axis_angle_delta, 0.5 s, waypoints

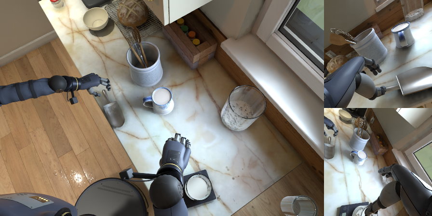R 331 -387 371, 0 0 -100, 100 0 0, 96, tips 15 -12 123, 21 106 124, 4 106 125, -13 107 122, -28 104 102. L 619 10 98, 4 -23 -97, -72 67 -19, 38, tips 15 -20 125, 23 -74 126, 7 -74 125, -10 -40 66, -22 -39 60. Camera 218 -422 1102, 35 12 -93, 21 -98 -5

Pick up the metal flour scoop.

right position: 0.0 0.0 0.0
left position: 0.5 0.4 -7.9; rotation: 0.61 -0.79 -0.08 7.1; gripper: 3.9; thumb: 0.0 0.0 0.0; index: 0.0 0.0 0.0; middle: 0.0 0.0 0.0; ring: 0.0 0.0 0.0; little: 0.1 0.0 0.0
